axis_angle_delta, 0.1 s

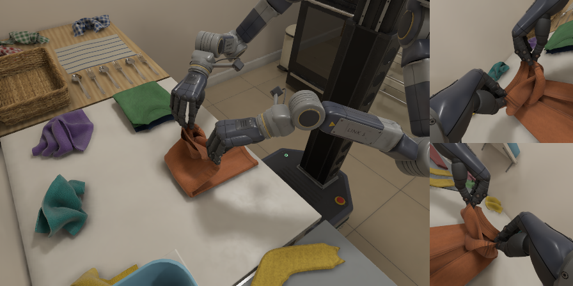R 576 -62 903, 33 23 -91, 76 51 40, 0, tips 12 41 125, 22 49 125, 4 54 127, -13 47 122, -27 49 109. L 576 67 903, 34 -23 -91, -76 51 -41, 0, tips 12 -44 123, 22 -50 125, 3 -53 128, -12 -47 121, -28 -49 109. Base. Camera 848 455 1415, -40 -58 -71, -82 57 0

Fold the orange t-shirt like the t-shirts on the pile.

right position: 0.1 0.0 0.0; rotation: 0.22 0.98 -0.05 0.1; thumb: 1.0 4.5 -2.9; index: -0.3 -2.4 -1.4; middle: 0.1 -1.6 -1.0; ring: 0.0 0.0 0.0; little: 0.0 0.1 0.0
left position: 0.1 0.0 0.0; rotation: -0.16 0.99 0.05 0.1; thumb: 0.9 -4.1 -2.7; index: -0.4 2.6 -1.4; middle: 0.3 1.9 -1.0; ring: 0.0 0.0 0.0; little: 0.1 0.0 0.0
base: -3.3 0.0 0.0
